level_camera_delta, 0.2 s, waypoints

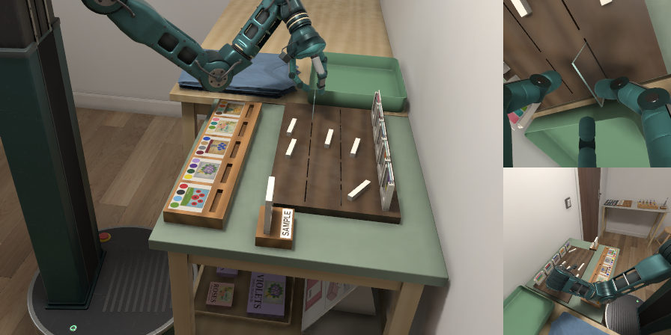R 184 547 1204, 28 96 -4, -35 14 93, 45, tips 0 -37 152, 15 9 152, -32 18 152. Base. Camera 649, 2 56 83, 100 -3 0

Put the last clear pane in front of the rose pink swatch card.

R500509500499500501499t500499500i500500500m500500500 B500500500
